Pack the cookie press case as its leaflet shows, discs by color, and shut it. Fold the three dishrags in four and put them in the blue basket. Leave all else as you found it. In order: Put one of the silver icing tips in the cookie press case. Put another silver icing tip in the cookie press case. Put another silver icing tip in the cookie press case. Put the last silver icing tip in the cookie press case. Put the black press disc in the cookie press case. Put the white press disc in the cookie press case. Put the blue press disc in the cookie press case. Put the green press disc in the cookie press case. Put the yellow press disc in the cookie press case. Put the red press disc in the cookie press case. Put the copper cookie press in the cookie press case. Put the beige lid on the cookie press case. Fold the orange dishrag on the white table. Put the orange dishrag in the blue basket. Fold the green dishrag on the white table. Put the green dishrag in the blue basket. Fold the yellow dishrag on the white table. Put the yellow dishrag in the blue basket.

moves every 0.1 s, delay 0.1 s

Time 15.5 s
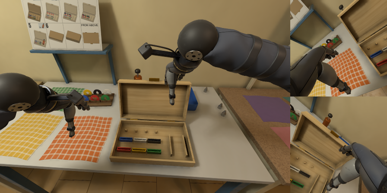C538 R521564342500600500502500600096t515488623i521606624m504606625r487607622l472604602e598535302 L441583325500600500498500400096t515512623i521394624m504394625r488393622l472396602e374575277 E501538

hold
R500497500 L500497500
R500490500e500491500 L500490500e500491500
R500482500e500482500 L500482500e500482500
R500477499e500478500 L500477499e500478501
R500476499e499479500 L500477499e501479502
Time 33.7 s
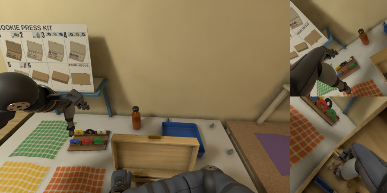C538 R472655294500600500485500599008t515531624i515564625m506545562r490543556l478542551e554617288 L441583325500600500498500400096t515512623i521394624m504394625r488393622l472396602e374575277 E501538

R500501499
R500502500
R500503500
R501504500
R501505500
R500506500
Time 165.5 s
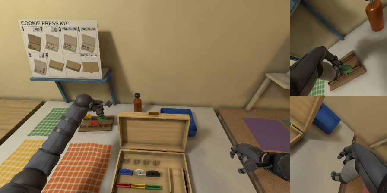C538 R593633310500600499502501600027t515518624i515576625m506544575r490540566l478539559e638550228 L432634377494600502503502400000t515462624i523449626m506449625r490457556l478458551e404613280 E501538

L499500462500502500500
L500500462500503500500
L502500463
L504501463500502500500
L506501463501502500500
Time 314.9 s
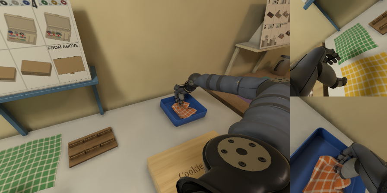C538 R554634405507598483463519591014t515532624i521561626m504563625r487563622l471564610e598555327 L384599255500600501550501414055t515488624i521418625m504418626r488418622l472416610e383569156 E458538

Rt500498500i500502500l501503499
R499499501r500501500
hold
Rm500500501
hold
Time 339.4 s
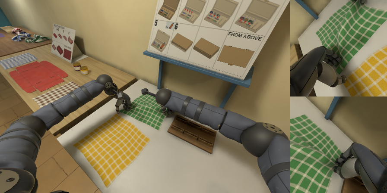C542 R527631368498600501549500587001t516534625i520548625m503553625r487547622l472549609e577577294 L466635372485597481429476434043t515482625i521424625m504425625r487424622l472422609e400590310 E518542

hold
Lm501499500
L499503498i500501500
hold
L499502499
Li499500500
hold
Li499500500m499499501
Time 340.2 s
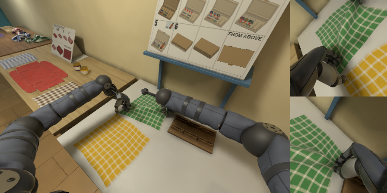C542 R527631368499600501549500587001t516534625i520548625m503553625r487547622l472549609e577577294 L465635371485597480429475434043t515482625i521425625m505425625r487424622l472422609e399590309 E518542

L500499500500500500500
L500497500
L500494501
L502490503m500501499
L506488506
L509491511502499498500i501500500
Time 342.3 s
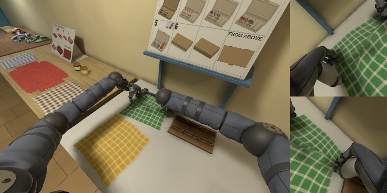C542 R527632368499600501549500587001t516534625i520548625m503553625r487547622l472549609e577577294 L484635394502600497430499428042t515482625i521425625m504425625r487424622l472422609e416595317 E518542

hold
L500500500
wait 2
L500501499
L500502499
L500502500
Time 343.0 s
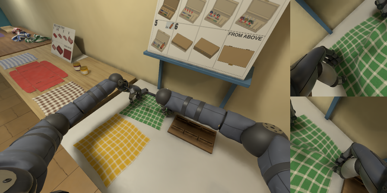C542 R527632368499600501549500587001t516534625i520548625m503553625r487547622l472549609e577577294 L484637393502600497430499428042t515482625i521425625m504425625r487424622l472422609e416595317 E518542

L500502500
L500502500
L500502500
hold
L500503499m500499501
hold
Lt500499499
hold
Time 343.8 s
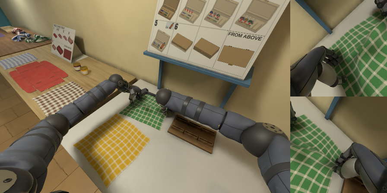C542 R527632368499600501549500587001t516534625i520548625m503553625r487547622l472549609e577577294 L484637394502600498431500428041t515481624i521425625m504425625r487424622l472422609e416596317 E518542

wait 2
Lt500500501m501498501
L500504500t500496501i500505500m500504501r500506500l500505500
hold
Lt500495500i500505500m500505500r500506500l500505500
Lt500495500i500505500m500505500r500506500l500505500
L499505499t500495500i500505500m500505500r500506500l500505500
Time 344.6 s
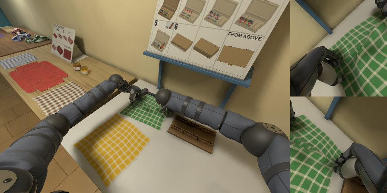C542 R527631368499600501549500587001t516534625i520548625m503553625r487547622l472549609e577577294 L484637394502600498431500428032t515478625i521431625m504431625r487431622l472429609e416596317 E518542

Lt500495500i500505500m500505500r500506500l500505500
Lt500494500i500505500m500505500r500506500l500505500
Lt500494499i500505500m500505500r500506500l500505500
Lt500493499i500505500m500505500r500506500l500505500
Lt500494500i500505500m500504500r500506500l500505500
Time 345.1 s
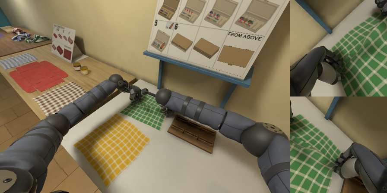C542 R527631368499600501549500587001t516534625i520548625m503553625r487547622l472549609e577577294 L484637394502600498431500428018t515471624i521438626m504439625r487441622l472437609e416596317 E518542

Li500505500m500504500r500506500l500505500
L500505499t500495500i500506500m500504500r500506499l500505500
Lt501494500i500506500m500504501r500506499l500505500
Lt501493499i500506499m500505500r500506500l500505500
Lt501493499i500507499m500505500l500505500
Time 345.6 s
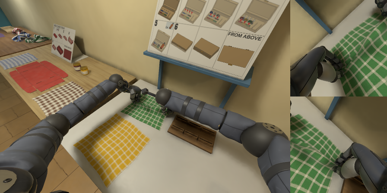C542 R527631368499600501549500587001t516534625i520548625m503553625r487547622l472549609e577577294 L484637394502600498431500428005t515465625i521446626m504444625r487450622l472445609e417596317 E518542

Lt500493500i500506499m500505500l500506500
Lm500505500
L499505499t500499499i499504499m500505500
L499505500t500495498i499502499m500501499
Lt501484495i499507497m500503498
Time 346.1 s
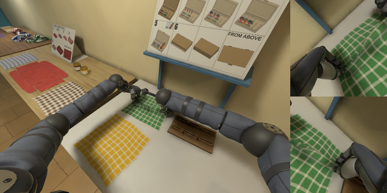C542 R527631368498600501549500587001t516534625i520548625m503553625r487547622l472549609e577577294 L484637394502600498431500428000t515464625i521451625m504450626r487453622l472450609e416596317 E518542

Lt503473490i499512495m501505497
Lt504466485i498515493m501508496
L500504500
Lt506475488
Lt506478489
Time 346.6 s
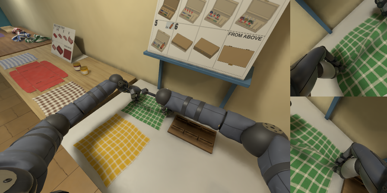C542 R527631368499600501549500587001t516534625i520548625m503553625r487547622l472549609e577577294 L484637394502600497431500428000t513452622i521454624m504450624r487453622l472450609e416596317 E518542

hold
hold
Ll500501500
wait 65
L500500500t505483492i498509496m501504498r500498500l500497500
Lt503501498i499495500m500493500r499488501l498489501
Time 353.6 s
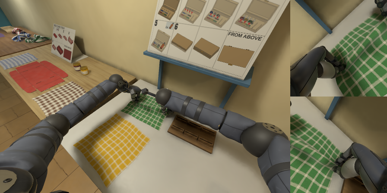C542 R527631368499600501549500587001t516534625i520548625m503553625r487547622l472549609e577577294 L484637394502600497431500428000t513451622i521454624m504450625r487453622l472451609e416596317 E518542

L500498500t503522502i501479502m500482501r499478501l499478501
L500494500t503530503i502473501m500478501r500477501l500478500
L500491500i501476501m500482500r501487499
L499489500i499489500m500492500r501492499l501492499
L499489500501500499500i499497500l501496499
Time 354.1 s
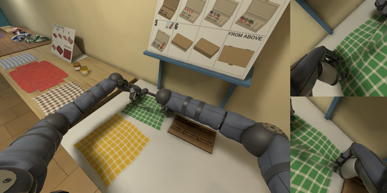C542 R527631368499600501549500587001t516534625i520548625m503553625r487547622l472549609e577577294 L484634393502600497430499428037t515478624i522427625m504426625r487428622l472426610e416594317 E518542

L499490500502499498500t500501500
L499491500
L499492500501500499500
L499494500502500499500
L499497500
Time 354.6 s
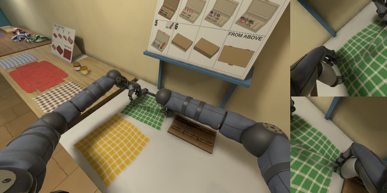C542 R527632368499600501549500587001t516534625i520548625m503553625r487547622l472549609e577577294 L484629394504600500431503428040t515481625i521426626m504425626r487425622l473423609e414594316 E518542

hold
L500499500
hold
hold
L500501500500499499500t500502500i500498500m500498500r500498500l500498500
L500502499
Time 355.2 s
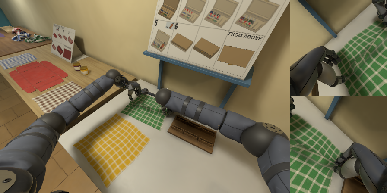C542 R527632368499600501549500587001t516534625i520548625m503553625r487547622l472549609e577577294 L483629394505600501432504427041t515481625i521425626m504425626r487424622l473423609e414594316 E518542

L499503498501499500500
L499504497501499500500
L499506497
L499508498500499500500
L500508498
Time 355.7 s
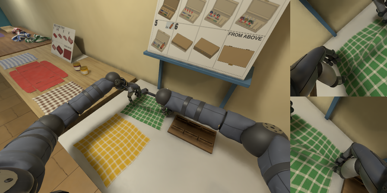C542 R527632368499600501549500587001t516534625i520548625m503553625r487547622l472549609e578577294 L483632393505600502433505426044t515482625i521424626m504423626r487423622l473422609e412595315 E518542

L501508498
L500507499
L500506500
L500504500
L500503499
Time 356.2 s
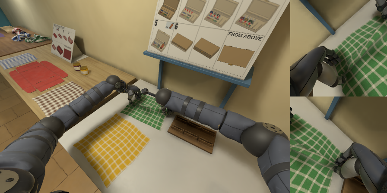C542 R527632368499600501549500587001t516534625i520548625m503553625r487547622l472549609e578577294 L483635392505600502433505426044t515482625i521424626m504423626r487423622l473422609e413596314 E518542

hold
L500500500
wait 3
L500503500
L501507500
L501507500
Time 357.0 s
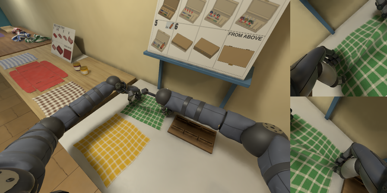C542 R527632368499600501549500587001t516534625i520548625m503553625r487547622l472549609e577577294 L483637392505600502433505426044t515483624i521424626m504423626r487423622l473422609e413597314 E518542

L500506500
hold
hold
Lt501499500
hold
hold
Lt502499500
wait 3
Lt502498501
L500506500499500501500
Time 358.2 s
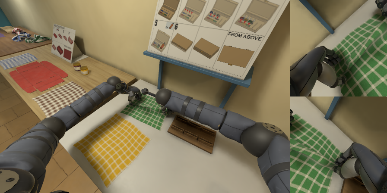C542 R527631368499600501549500587001t516534625i520548625m503553625r487547622l472549609e577577294 L483637393505600502433504426045t515483624i521424626m504423626r487423622l473422609e413597314 E518542

hold
Lt502498500
L500506499
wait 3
Lt500494500i500506500m500506500r500506500l500506500
L500505500
Li500506500m500506500r500506500l500506500
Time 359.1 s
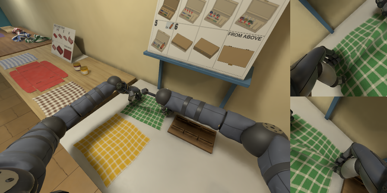C542 R527631368499600501549500587001t516534625i520548625m503553625r487547622l472549609e577577294 L483637393504600501433503426040t515481625i521427626m504426626r487426622l473425609e414597315 E518542

Lt500495500i500506500m500506500r500506500l500505500
Lt500495500i500506500m500506500r500506500l500505500
Lt500495500i500506500m500506500r500506500l500505500
L500506499t501494500i500506500m500506500r500506500l500505500
Lt501494500i500506500m500506500r500506500l500504500
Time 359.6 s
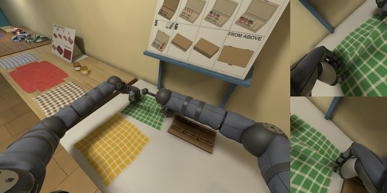C542 R527631368499600501549500587001t516534625i520548625m503553625r487547622l472549609e577577294 L483637393504600501433503426025t514476625i521436626m504436626r487435622l473433609e414597315 E518542

Lt501494500i500507500m500506500r500506500l500505500
Lt501494500i500507500m500506500r500506499l500504500
Lt501494499i500507499m500506499r500506499l500504500
L499505500t501494499i500507499m500506499r500506500l500504500
L499505500t501494500i500506499m500506500r500505500l500504500
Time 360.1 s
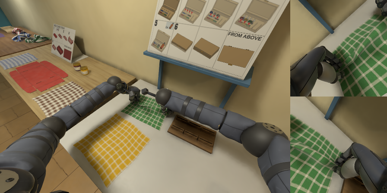C542 R527631368499600501549500587001t516534625i520548625m503553625r487547622l472549609e577577294 L483637393504600501433503426007t515468624i521447626m504445625r487445621l473440609e414597315 E518542

Li500505499m500505500r500505500l500504500
L499506499t500499500i500505499m500505500r500506500l500504500
Lt501492498i499504499m500502499l500508500
L499506500t502481494i498510496m501505497
Lt503471489i498514494m501507496
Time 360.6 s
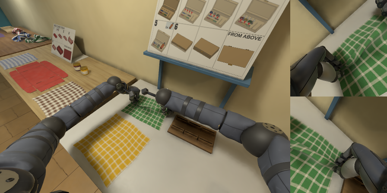C542 R527631368499600501549500587001t516534625i520548625m503553625r487547622l472549609e577577294 L483637393504600501433504426002t515467625i521450626m504450626r487453622l472448609e413597314 E518542

Lt504469487i498516493m501509496
L500506500
Lt503469486
Lt503468486i497516493m500510495
L499507499
